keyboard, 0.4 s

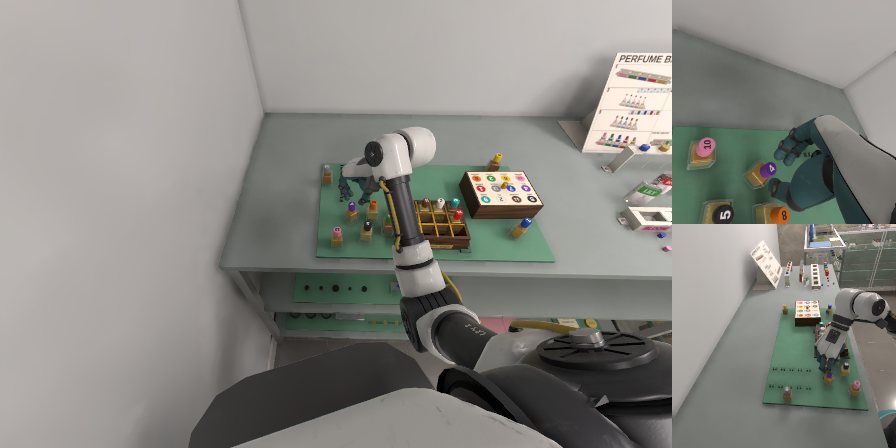R 50 536 479, 0 100 -1, -80 0 59, 22, tips 15 28 124, 23 65 126, 6 66 125, -10 40 66, -22 39 60. Base. Camera 642, 0 81 59, 100 0 0

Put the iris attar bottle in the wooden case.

> a3 f2 e1 x1
